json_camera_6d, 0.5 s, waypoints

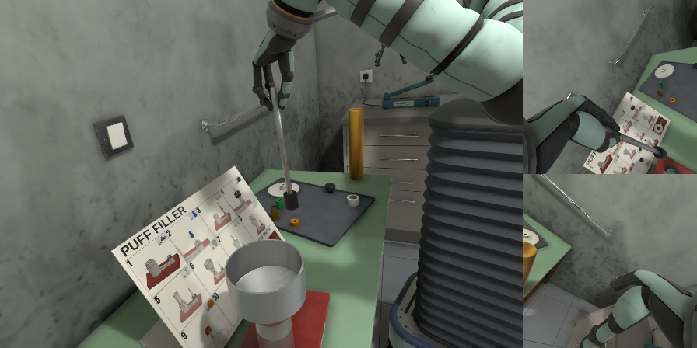R 486 -419 1086, 14 92 38, -73 -16 67, 81, tips 13 -10 103, 18 89 104, 3 90 105. L 26 -120 481, 13 91 38, 69 19 -70, 2, tips 13 -30 104, 17 -43 105, 3 -46 105. Base. Camera 489, -13 -92 -38
{"right": {"position": [0.486, -0.419, 1.086], "rotation": [-0.671, 0.365, -0.645, -0.728, -0.164, 0.665], "gripper": 0.081, "thumb": [0.013, -0.010, 0.103], "index": [0.018, 0.089, 0.104], "middle": [0.003, 0.090, 0.105]}, "left": {"position": [0.026, -0.120, 0.481], "rotation": [0.710, -0.356, 0.607, 0.692, 0.195, -0.695], "gripper": 0.002, "thumb": [0.013, -0.030, 0.104], "index": [0.017, -0.043, 0.105], "middle": [0.003, -0.046, 0.105]}, "base": [0.000, 0.000, 0.000]}

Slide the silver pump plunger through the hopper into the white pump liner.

{"right": {"position": [0.486, -0.419, 1.085], "rotation": [-0.671, 0.366, -0.645, -0.728, -0.164, 0.665], "gripper": 0.081, "thumb": [0.013, -0.010, 0.103], "index": [0.018, 0.089, 0.104], "middle": [0.003, 0.090, 0.105]}, "left": {"position": [-0.026, -0.074, 0.347], "rotation": [0.443, -0.398, 0.803, 0.887, 0.063, -0.458], "gripper": 0.000, "thumb": [0.014, -0.039, 0.101], "index": [0.017, -0.039, 0.103], "middle": [0.004, -0.041, 0.103]}, "base": [0.000, 0.000, 0.000]}
